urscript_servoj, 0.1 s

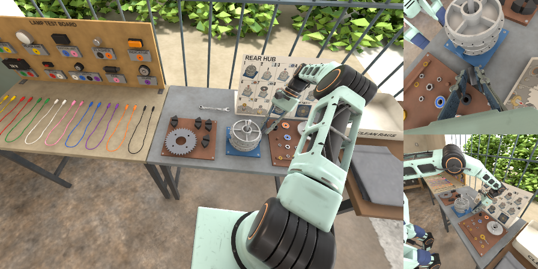R joints 28 74 21 53 -6 86 -154, 537 -114 31, -41 36 -84, 65 76 1, 24. Torso joints 415. Base. Camera -8 143 711, 57 6 -82, 11 -99 0
servoj([0.4890, 1.2835, 0.3579, 0.9288, -0.1116, 1.4967, -2.6873])
rq_move(211)
set_torso([0.415])
set_base([0.000, 0.000, 0.0000])

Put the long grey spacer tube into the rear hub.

servoj([0.4879, 1.2931, 0.3569, 0.9240, -0.1132, 1.4915, -2.6886])
set_base([0.000, 0.000, 0.0001])
